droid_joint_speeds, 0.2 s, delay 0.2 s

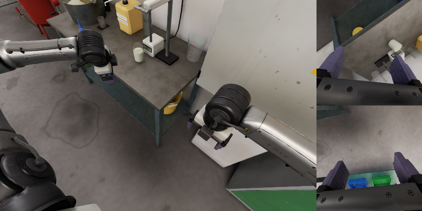R joints 89 12 -86 104 -90 94 -88, 434 43 870, 0 0 -100, 0 -100 0, 94. L joints 10 94 -10 127 67 -86 0, 398 498 885, 28 32 -90, 55 72 43, 94. Torso joints 391. Base. Camera 211 46 1305, 39 36 -85, 67 -74 0

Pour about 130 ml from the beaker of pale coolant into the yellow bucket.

[-0.01, 0.00, 0.00, 0.00, -0.01, -0.01, 0.00, 0.00, -0.36, -0.29, 0.02, -0.19, -1.12, 0.11, -0.98, 0.00, 0.004, 0.000, 0.000, 0.00]
